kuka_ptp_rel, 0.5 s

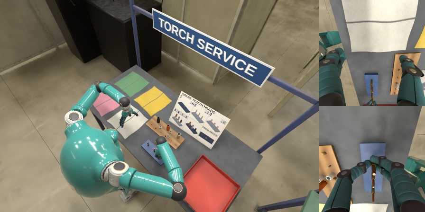R joints 70 83 -65 133 88 -82 -116, 329 -269 930, 1 -1 -100, -100 -3 -1, 0, tips 0 -10 145, 12 4 144, -12 10 147. L joints 82 50 -58 123 -88 99 84, 341 94 988, -1 -1 -100, 100 -10 -1, 126, tips 0 75 145, 12 -74 147, -12 -74 147. Torso joints 482. Base. Camera 6 -566 2166, 41 41 -82, 70 -71 0

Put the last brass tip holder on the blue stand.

R: PTP_REL {A1 -0.43, A2 -0.79, A3 -0.43, A4 -0.99, A5 0.41, A6 -0.09, A7 -0.08}
